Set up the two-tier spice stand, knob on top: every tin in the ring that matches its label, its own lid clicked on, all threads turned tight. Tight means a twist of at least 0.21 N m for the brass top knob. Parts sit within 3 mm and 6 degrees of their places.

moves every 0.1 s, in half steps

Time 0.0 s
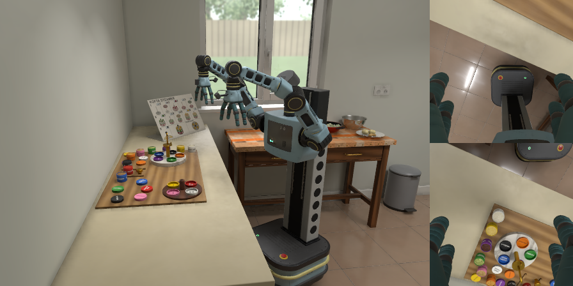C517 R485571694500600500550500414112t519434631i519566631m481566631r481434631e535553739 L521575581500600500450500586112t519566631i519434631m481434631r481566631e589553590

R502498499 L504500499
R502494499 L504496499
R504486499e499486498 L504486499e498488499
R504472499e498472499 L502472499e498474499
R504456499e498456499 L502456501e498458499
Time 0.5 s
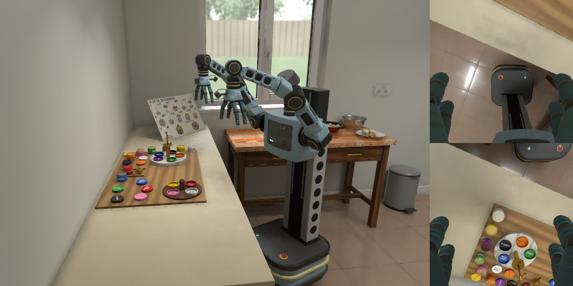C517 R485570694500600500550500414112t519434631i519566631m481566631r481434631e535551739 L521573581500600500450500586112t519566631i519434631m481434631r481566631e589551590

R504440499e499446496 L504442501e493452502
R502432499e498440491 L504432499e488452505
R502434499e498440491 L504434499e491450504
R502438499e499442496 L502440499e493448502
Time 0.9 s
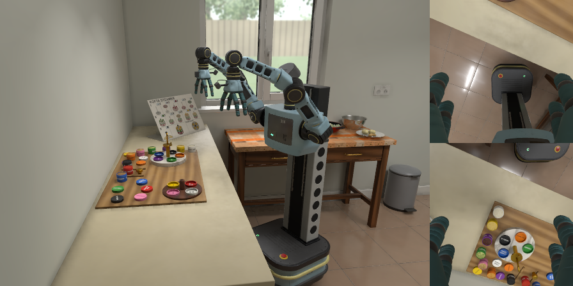C517 R485560694500600500550500414112t519434631i519566631m481566631r481434631e535542738 L521563581500600500450500586112t519566631i519434631m481434631r481566631e588543590

R504440501e499442498 L502440499e493448502
R504440501e499442498 L502442499e496446501
R504442501e499442498 L504442499e498446499
R502444499e499444498 L504444501e498446499
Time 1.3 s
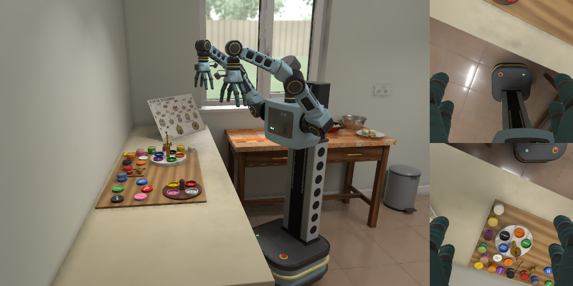C517 R485550694500600500550500414112t519434631i519566631m481566631r481434631e535533738 L521553581500600500450500586112t519566631i519434631m481434631r481566631e588534590

R502442499e499444498 L504444499e498446501
R502442499e499444498 L504444499e498446501
R504444499e498446499 L504446499e498446499
R504446499e498446499 L504446501e498446499
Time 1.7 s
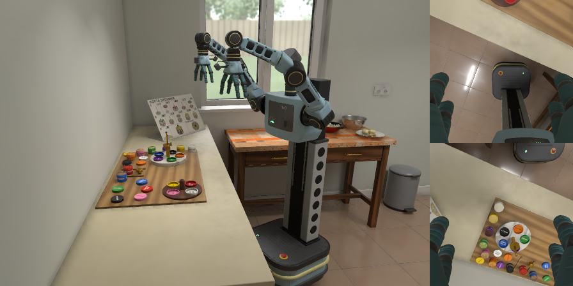C517 R485541694500600500550500414112t519434631i519566631m481566631r481434631e535524738 L521544581500600500450500586112t519566631i519434631m481434631r481566631e588525591

R504448499e498446501 L504448499e501446498
R504456499e498448506 L502456499e506442493
R504468499e498462506 L502470499e506456493
hold
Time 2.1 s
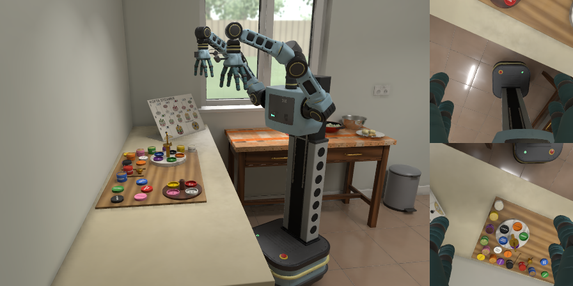C517 R485534694500600500550500414112t519434631i519566631m481566631r481434631e535516739 L520537581500600500450500586112t519566631i519434631m481434631r481566631e589515590

R502492499
hold
hold
hold
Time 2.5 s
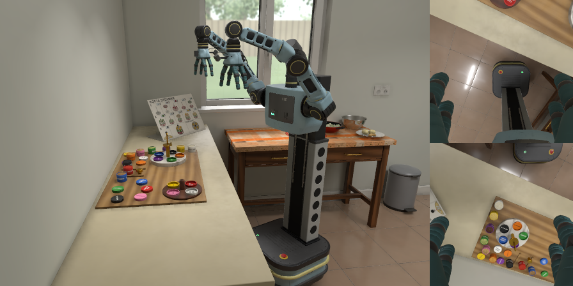C517 R485533694500600500550500414112t519434631i519566631m481566631r481434631e535515739 L520536581500600500450500586112t519566631i519434631m481434631r481566631e589514590

hold
B501500502
B505501509
B511504519
B518506530
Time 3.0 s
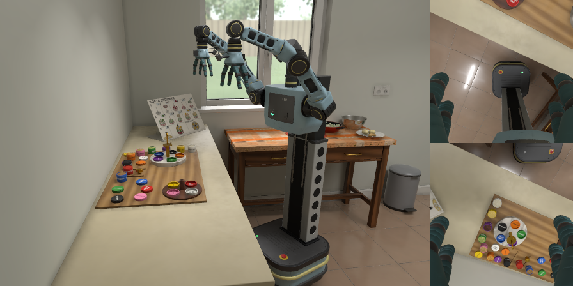C517 R483533689500600499553500415112t519434631i519566631m481566631r481434631e531515735 L522536578500600499447501585112t519566631i519434631m481434631r481566631e590514587

B524507540
B529509549
B533512556
B537513563
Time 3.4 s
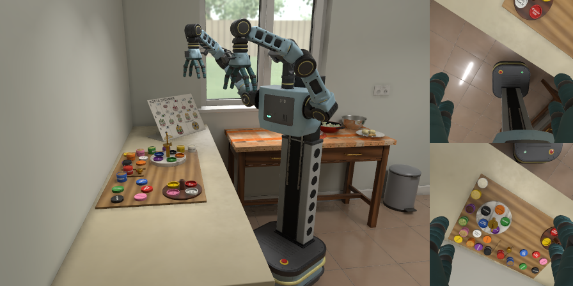C517 R473533659500600500564500423112t519434631i519566631m481566631r481434631e514515712 L527536555500600500436500577112t519566631i519434631m481434631r481566631e593514575

B541514570
B543515574
B544516577
B545517579
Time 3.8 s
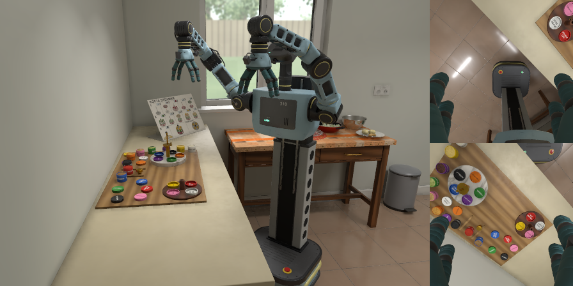C517 R466533613500600500580500440112t519434631i519566631m481566631r481434631e495515674 L542536523500600500420500560112t519566631i519434631m481434631r481566631e603514557

B546517579
B545516577
B543515574
B541514570
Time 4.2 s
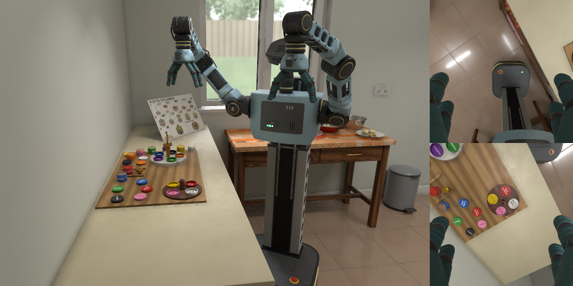C517 R471533563500600500592500460112t519434631i519566631m481566631r481434631e484515629 L566536493500600500408500540112t519566631i519434631m481434631r481566631e617514541

B538513564
L505498506 B533512557
B528510549
B524508540
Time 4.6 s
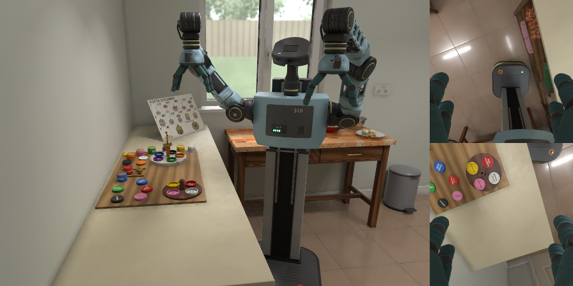C517 R482533527500600500597500477112t519434631i519566631m481566631r481434631e484515595 L588536475500600500403500523112t519566631i519434631m481434631r481566631e630514532

B518506531
B512503521
B506501510
hold
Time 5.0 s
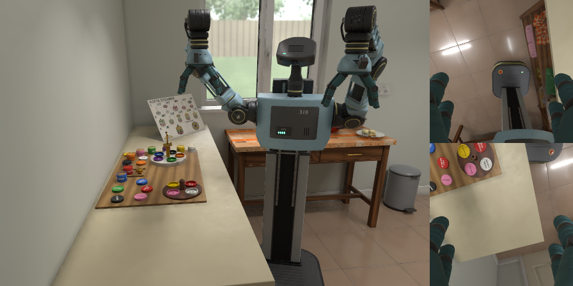C517 R489533513500600500599500484112t519434631i519566631m481566631r481434631e485515581 L598536469500600500401500516112t519566631i519434631m481434631r481566631e635514529

hold
hold
hold
hold
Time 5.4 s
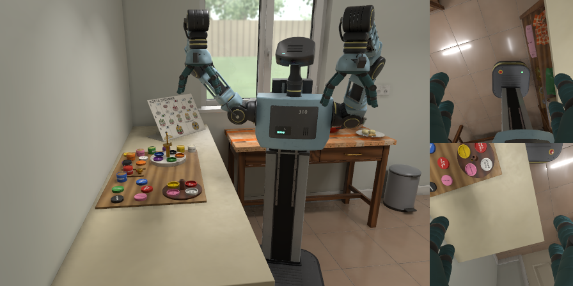C517 R488533514500600500599500484112t519434631i519566631m481566631r481434631e485515581 L597536470500600500401500516112t519566631i519434631m481434631r481566631e635514528

hold
hold
hold
hold
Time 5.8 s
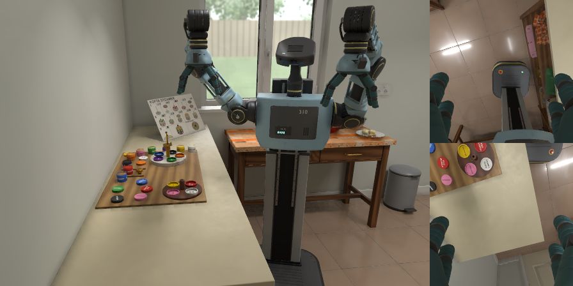C517 R488533514500600500599500484112t519434631i519566631m481566631r481434631e485515581 L597536470500600500401500516112t519566631i519434631m481434631r481566631e635514528

R500500500498498499500
R496504499494496500500
R490508497490494499500
R483512495484490499500e481514522
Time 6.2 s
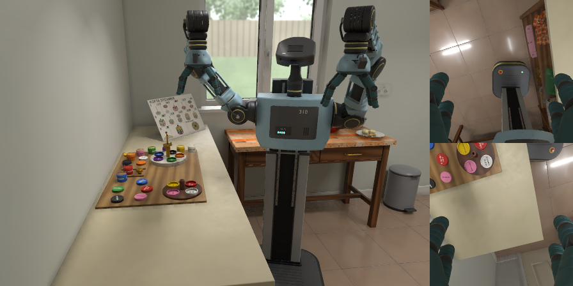C517 R487534514500600498599499485112t519434631i519566631m481566631r481434631e484515582 L597536470500600500401500516112t519566631i519434631m481434631r481566631e635514528

R476516491475484499500e475518528
R473522486469478499500e469526537
R470528481463472500500e461536543
R474530474456466500500e455548547
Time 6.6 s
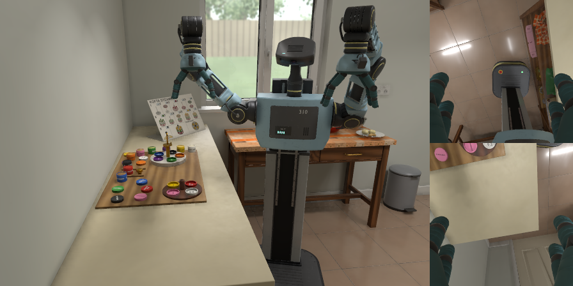C517 R483537511502598482600497497112t519434631i519566631m481566631r481434631e479519588 L597536470500600500401500516112t519566631i519434631m481434631r481566631e635514528

R480532467448460502500e450560550
R491530460440452506500e448572550
R509526453431446509500e445588547
R533516445422440511500e445600538
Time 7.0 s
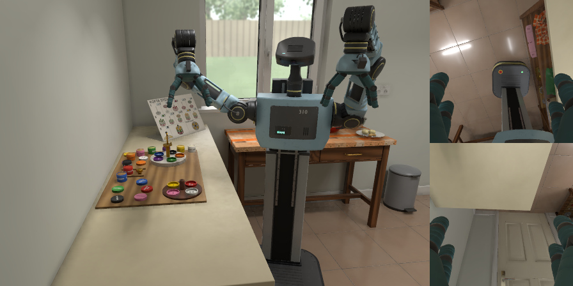C517 R480542504508588454598502522112t519434631i519566631m481566631r481434631e471530596 L597536470500600500401500516112t519566631i519434631m481434631r481566631e635514528

R559502440411436512500e447616526
R587478438402440509500e451628513
R605444441391450496500e457638492
R607404448386468469500e463644469
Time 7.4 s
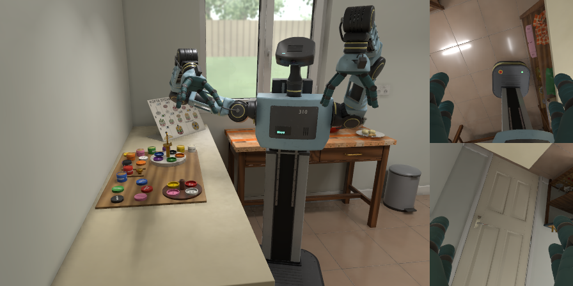C517 R491540492525556421585526545112t519434631i519566631m481566631r481434631e463549600 L597536470500600500401500516112t519566631i519434631m481434631r481566631e635514528

R589364459390484427500e476650447
R553338474405490383500e489644430
R513334489424484353500e501638417
R480346505440472341500e513624412
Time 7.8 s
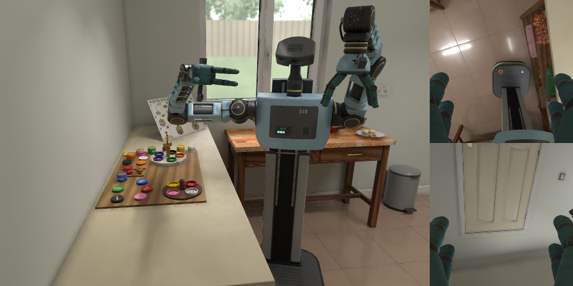C517 R501515486541488410591503541112t519434631i519566631m481566631r481434631e460571591 L597536470500600500401500516112t519566631i519434631m481434631r481566631e635514528

R458368517450454340500
R448388529455436345500e531600413
R445406540453416353500e544588413
R448426552450400365500e551582409 Le499500498
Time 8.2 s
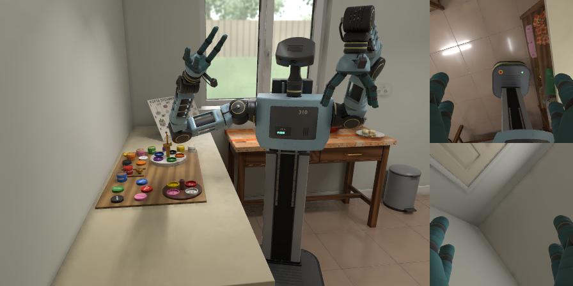C517 R494494490530433432551451571112t519434631i519566631m481566631r481434631e464587577 L597536470500600500401500516112t519566631i519434631m481434631r481566631e635514528

R455444562442386377500e560576407
R469464572434374396500e569566405
R483484580427364414500e577558406
R496500584419358433500e584548405
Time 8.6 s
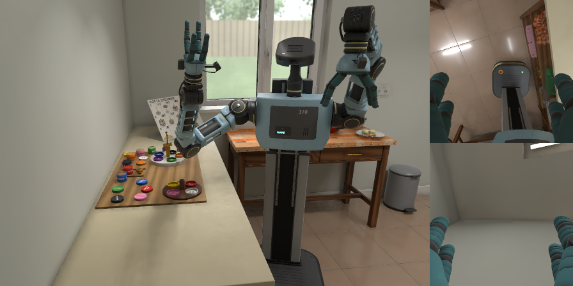C517 R487486502508404475467473591112t519434631i519566631m481566631r481434631e473599562 L597536470500600500401500516112t519566631i519434631m481434631r481566631e635514528

R512516589411354454500e592538406 L503500503
R528532591403354474500e600528406
R537542596394358492500e610520409
R540552599386362507500e620508410
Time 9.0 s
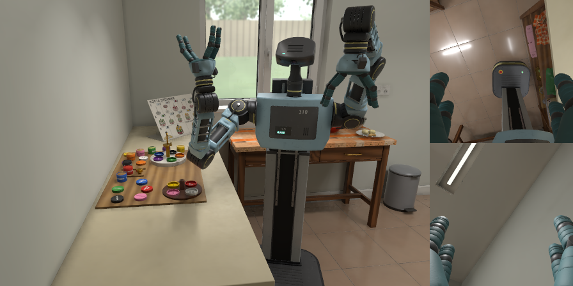C517 R489490517487404525410522537112t519434631i519566631m481566631r481434631e489605548 L597536470500600500401500516112t519566631i519434631m481434631r481566631e635514528

R523558609375372516500e632494411
R463570629356388508500e642474412
R372600646348418485500e629454421
R301644649353448460500e597446438
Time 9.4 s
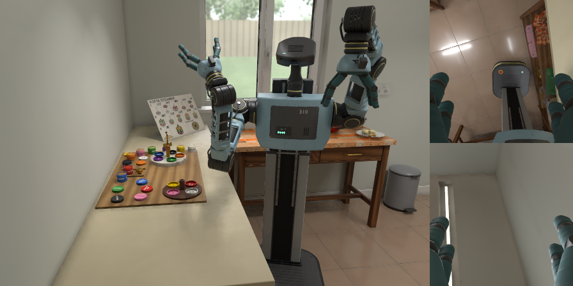C517 R484501539458440568410516458112t519434631i519566631m481566631r481434631e510603534 L598536470500600500401500516112t519566631i519434631m481434631r481566631e635514528

R277694638367474441500e561446455
R295734620378490433500e536452469
R336760598385500429500e522456475
R385770573391508431500e516458480
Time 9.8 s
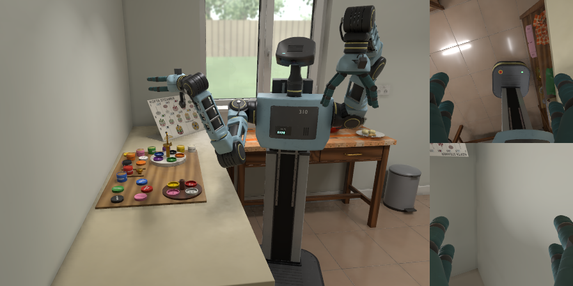C517 R450536560443513581419506442112t519434631i519566631m481566631r481434631e517595528 L597536470500600500401500516112t519566631i519434631m481434631r481566631e635514528

R434766548397514433500e514458481
R475750520403518432500e516452480
R511724491409516432500e519444478
R536686461416506430500e524426476
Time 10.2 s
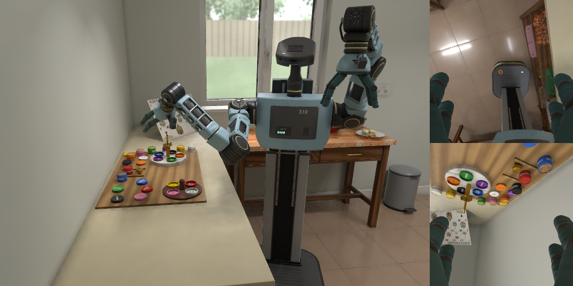C517 R442579565465571561416506446112t519434631i519566631m481566631r481434631e520589525 L597536470500600500401500516112t519566631i519434631m481434631r481566631e635514528

R553634438425492437500e528410477
R557582425434480446500e531402480
R555538424446472457500e534402485
R547510430455468468500e532408490
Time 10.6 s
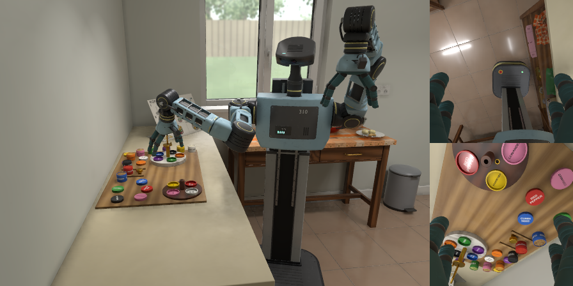C517 R451597553489596527423510437112t519434631i519566631m481566631r481434631e525575522 L597536470500600500401500516112t519566631i519434631m481434631r481566631e635514528

R541494439463468477500e532416497
R534488447470470483500e525432501
R529484456474474488500e526440503
R525484465479478492500e522454504
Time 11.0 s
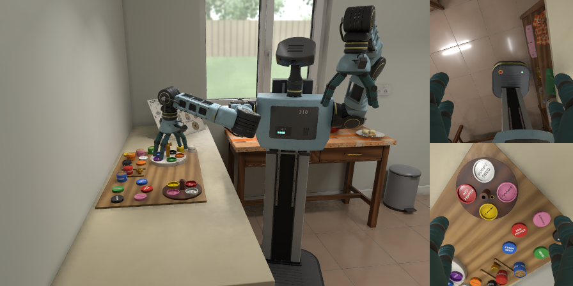C517 R457597543497600508436504423112t519434631i519566631m481566631r481434631e530562521 L597536470500600500401500516112t519566631i519434631m481434631r481566631e635514528

R520486475485482494500e515464504
R513490483489488495500e510476503
hold
hold
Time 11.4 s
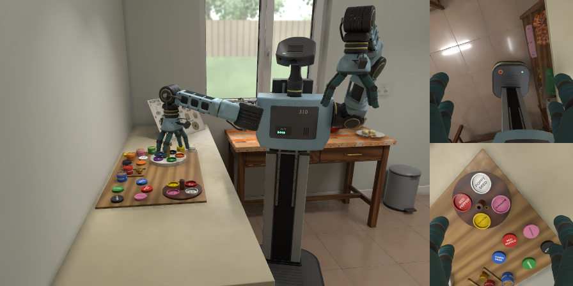C517 R459595539500600501443501418112t519434631i519566631m481566631r481434631e531557522 L597536470500600500401500516112t519566631i519434631m481434631r481566631e635514528

R502498501
R502498501
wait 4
R503498505
hold
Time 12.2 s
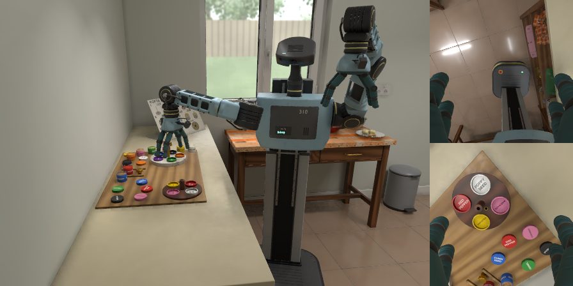C517 R459595539500600500443500418112t519434631i519566631m481566631r481434631e531557522 L597536470500600500401500516112t519566631i519434631m481434631r481566631e635514528

hold
hold
hold
R488498499499498502500t500511500i500489500m500489500r500510500
R470498497t500512500i500488500m500488500r500512500
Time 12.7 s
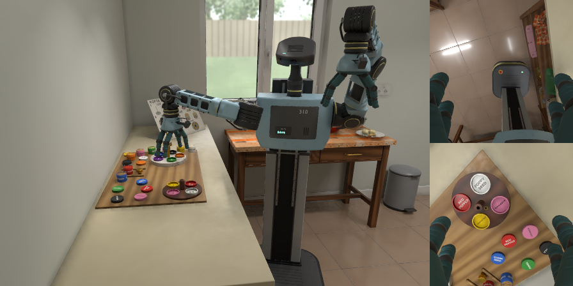C517 R459595539500600500443500418106t519439632i519561632m481561632r481438632e531557522 L597536470500600500401500516112t519566631i519434631m481434631r481566631e635514528

R434498491499494502500t500511500i500489500m500489500r500511500
R399500488500492500500t500511499i500490499m500490499r500510499
R370506483500490500500t500511500i500489500m500489500r500511500
R351520482498490501500t500511500i500489500m500489500r500511500
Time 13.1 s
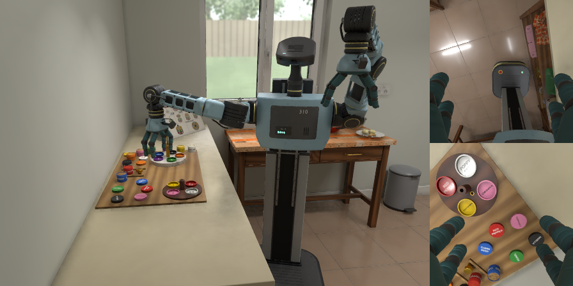C517 R442595537501600501447501415079t519454631i519548631m481548631r481451631e518556523 L597536470500600500401500516112t519566631i519434631m481434631r481566631e635514528

R341548481498490501500t500512500i500488500m500488500r500512500
R339576481497488503500t500511500i500489500m500489500r500511500
R345600480497488503500t500505500i500490500m500490500r500510500
R357612482497490503500t500504500i500495500m500495500r500505500
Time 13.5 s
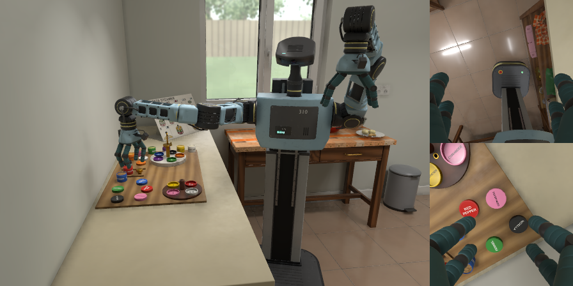C517 R416607534501600501452502412056t519464631i519536631m481536631r481463631e495559530 L597536470500600500401500516112t519566631i519434631m481434631r481566631e635514528

R386618484497492503500t500501500i500500499m500500499r500500499
R420614489497494503500t500509498i500489498m500489498r500511498
R454596493t500501500i500499500m500499500r500501500
R480572498t500509499i500486498m500486498r500514498
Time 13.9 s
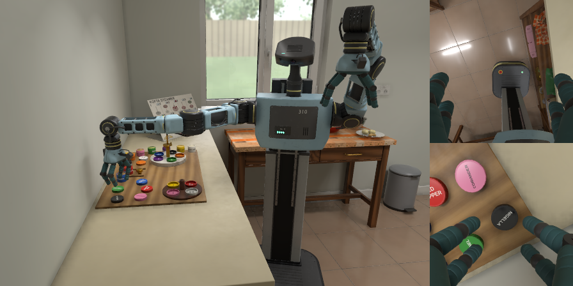C517 R403625532501600501455501411046t519469631i519531631m481531631r481468631e479567542 L597536470500600500401500516112t519566631i519434631m481434631r481566631e635514528

R494542500t500497501i500502501m500503501r500498501
R500520500
Ri500506501m500506501r500494501
hold
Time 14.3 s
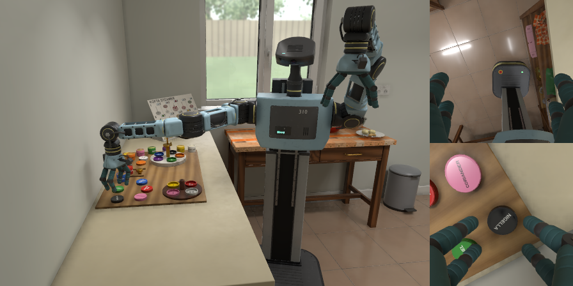C517 R403629532500600500455500411049t519467631i519532631m481533631r481468631e478570543 L597536470500600500401500516112t519566631i519434631m481434631r481566631e635514528

hold
hold
R499510502
R497524503
R495546503
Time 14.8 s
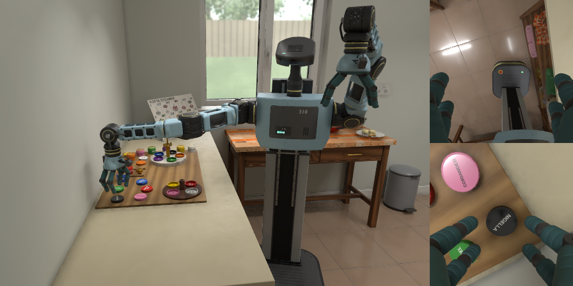C517 R402632532500600500455500411050t519467631i519533631m481533631r481467631e478571543 L597536470500600500401500516112t519566631i519434631m481434631r481566631e635514528

R495560503
R498560501
R499550504
R501536502
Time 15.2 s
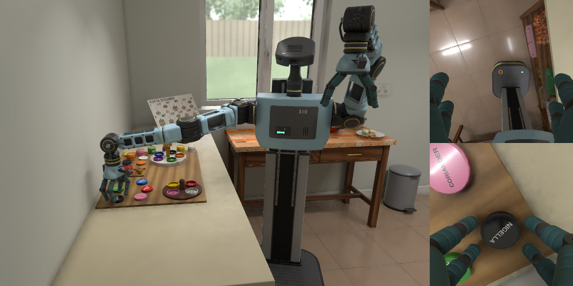C517 R401641532500600500455500411050t519467631i519533631m481533631r481467631e476575546 L597536470500600500401500516112t519566631i519434631m481434631r481566631e635514528

R504526501
hold
R503506503
hold
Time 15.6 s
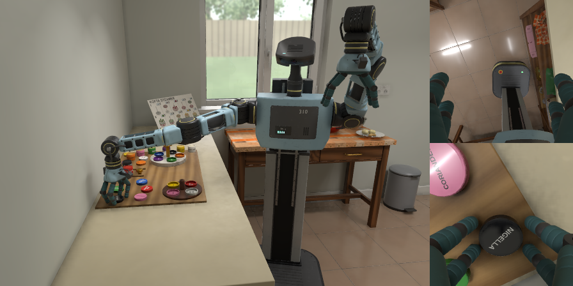C517 R401644532500600500455500411050t519467631i519533631m481534631r481467631e475577547 L598536470500600500401500516112t519566631i519434631m481434631r481566631e635514528

hold
Rt500506500i500494500m500494500r500506500
Rt500512500i500488500m500488500r500512500
hold
R502504501t500512500i500488500m500488500r500512500
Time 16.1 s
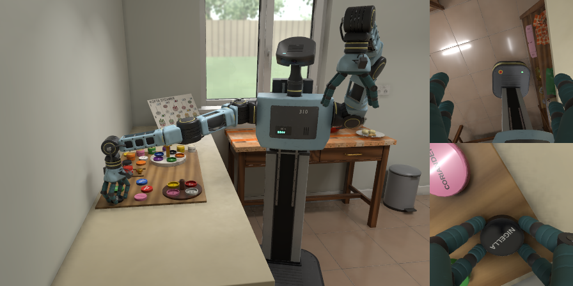C517 R401643532500600500455500411034t519476631i519526631m481527632r481475631e475577547 L598536470500600500401500516112t519566631i519434631m481434631r481566631e635514528

Rt500507498i500490497m500489497r500510497
Rt500522491i500466485m500465485r500533485
Rt500534480i500450465m500449465r500549465
Rt500537476i500447458m500446457r500552458
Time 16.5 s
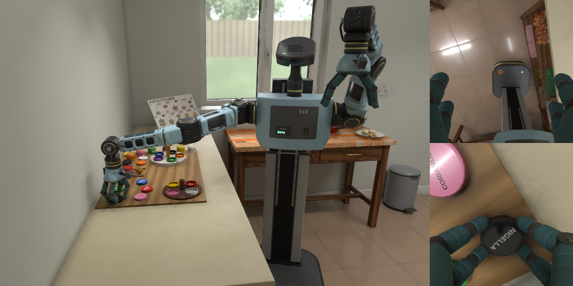C517 R401644531500600500455500411028t520480630i519524631m481525631r481478630e475577547 L597536470500600500401500516112t519566631i519434631m481434631r481566631e635514528

R503500503500500500500t499536478r500551459
R503484505t498534479i500448459m500447459r500550460
R502460509t497531482
R499422527500498500500i500449460
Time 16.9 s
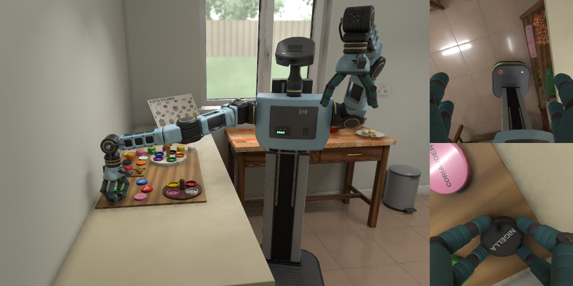C517 R401641532500600500455500411025t521482628i519523630m481525631r481478630e476576546 L597536470500600500401500516112t519566631i519434631m481434631r481566631e635514528

R498392551
R492388591500496500500
R488406628500494500500
R483440653500492500500
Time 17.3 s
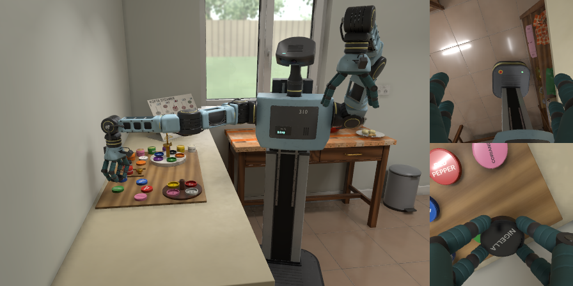C517 R399624547499600499457499409025t521482628i519523630m481525631r481478630e476568545 L598536470500600500401500516112t519566631i519434631m481434631r481566631e635514528

R481470667500492500500
R479488673502492499500
R481494674502490499500
R481496674502490501500t497531483i501449459m501447458r501550459
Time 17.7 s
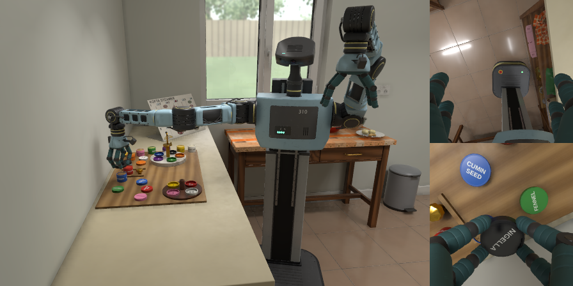C517 R395622574500600499462499407025t521482628i519523630m481525631r481478630e470566553 L597536470500600500401500516112t519566631i519434631m481434631r481566631e635514528

R482498672502490501500
R481498665502492501500
R481500651500494500500
R486498621500494500500
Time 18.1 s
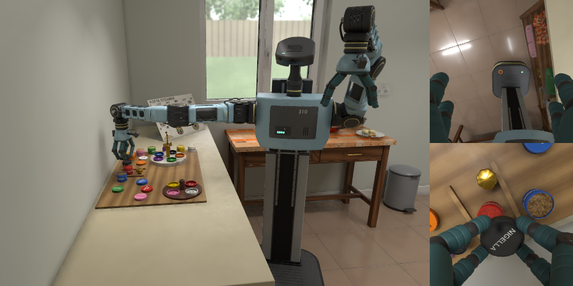C517 R392622600500600499467500406025t521482628i519523630m481525631r481478630e463566568 L597536470500600500401500516112t519566631i519434631m481434631r481566631e635514528

R492498585
R496498549
hold
R502498509501500502500
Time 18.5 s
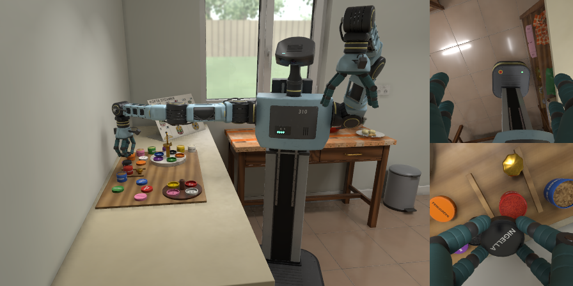C517 R391622608500600500468500405025t521482628i519523630m481525631r481478630e461566577 L597536470500600500401500516112t519566631i519434631m481434631r481566631e635514528

Ri501449459m501447458r501551459
Rt497531483i501449459m501447458r501551459
Ri501449459m501447458r501551459
Ri501449459m501447458r501551459
Ri501449459m501447458r501551459 B496498500
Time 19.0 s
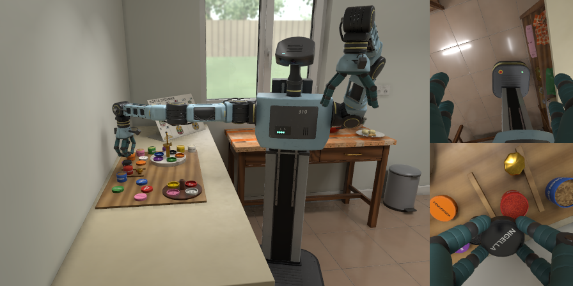C517 R391622609500600500468500405025t521482629i519523630m481525631r481478630e461566577 L597536470500600500401500516112t519566631i519434631m481434631r481566631e635514528

Ri502449459m502447458r502551459 B485493500
Ri502449459m502447458r502551459 B473487500
Ri502449459m502447458r502551459 B468485500
Ri502449459m502447457r502551458 B474488499
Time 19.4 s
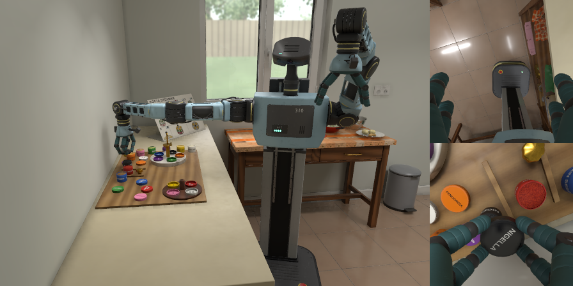C517 R388622619500600500468500405025t521482629i519523630m481525631r481478630e458566587 L594536480500600500401500516112t519566631i519434631m481434631r481566631e632513539

Ri502449459m502447457r502551458 B487494499
Ri502449459m502447457r502551458
Ri502449459m502447457r502551459
Ri502449459m502447457r502551458
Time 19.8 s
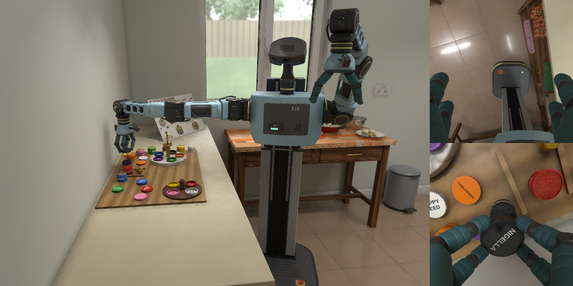C517 R387622622499600500468500405025t521482629i519523630m481525631r481478630e457566590 L594537483500600500401500517112t519566631i519434631m481434631r481566631e631514542

Ri502449459m502447457r502551458
Ri502449459m502447457r502551458
Rt497530484i502449459m502447457r502551459
Ri502449459m502447457r502551459
